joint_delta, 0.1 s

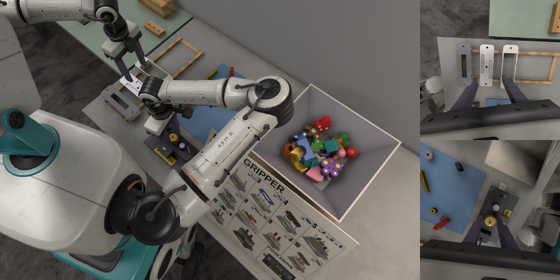R joints 98 27 -109 123 -92 74 11, 325 -76 78, -1 0 -100, -99 11 1, 42. L joints 104 29 -110 89 -77 78 -44, 501 139 132, 0 0 -100, 98 -18 0, 70. Torso joints 365. Base. Camera 17 -390 900, 37 21 -90, 36 -93 -7

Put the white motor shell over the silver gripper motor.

R527506529501543523488500 L489490501474498499473506
